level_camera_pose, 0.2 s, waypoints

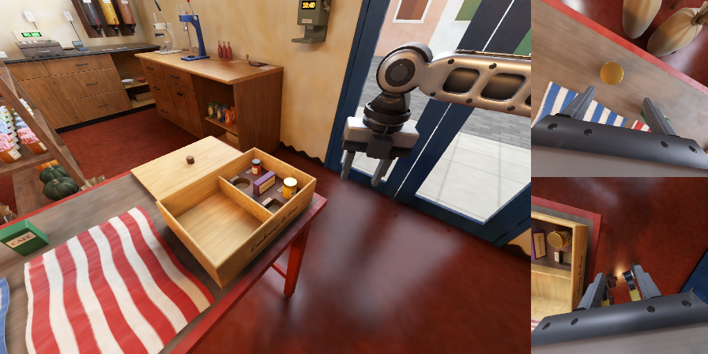R 204 272 323, 0 100 0, 96 0 -27, 52. L -724 328 197, -20 97 11, 47 0 88, 83. Base. Head 3 40. Camera 1275, 0 64 76, 100 0 0
R551568331500600500596500473052 L319582299480597511547500588083 B500500500 E500500

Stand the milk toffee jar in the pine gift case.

L314585297480597510544500590085 E500501
